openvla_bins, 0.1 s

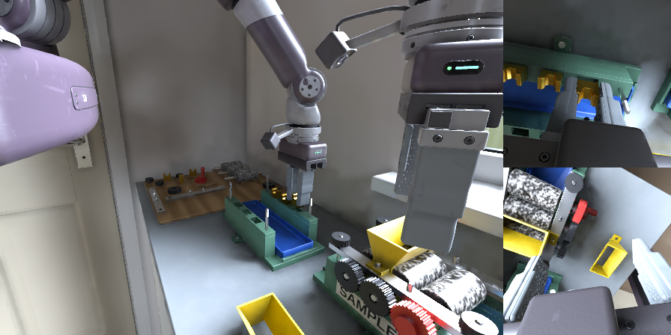R 146 31 221, 0 96 29, -44 26 -86, 94. L 100 62 536, -1 96 29, 47 26 -84, 23. Base. Camera 304, 0 -96 -28

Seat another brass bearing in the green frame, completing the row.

128 128 128 128 128 128 255 128 130 129 128 128 128 0 128 128 128
